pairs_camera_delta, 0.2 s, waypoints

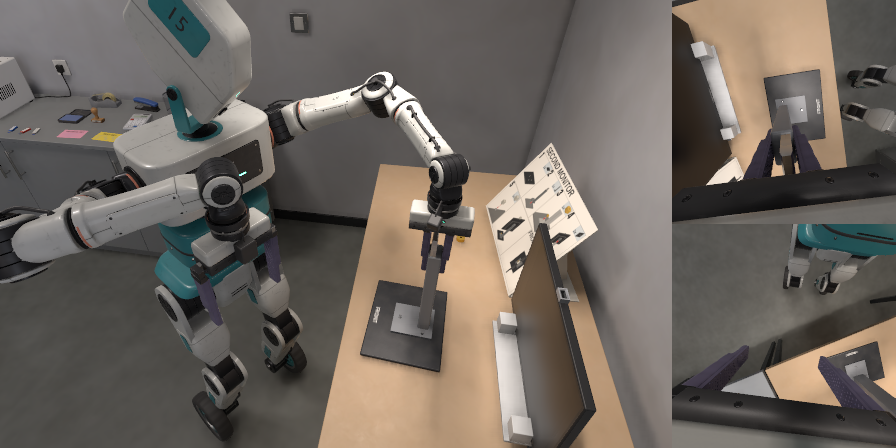R -169 135 818, 2 76 65, 68 -48 55, 128. L 227 95 1006, 3 76 65, -96 -15 22, 30. Base. Camera 965, -2 -76 -65

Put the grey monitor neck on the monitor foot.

R: position x=+0 y=+0 z=+0 | L: position x=-1 y=-1 z=+0 grip=+32 | base forward=+0 left=+0 turn_left=+0.0
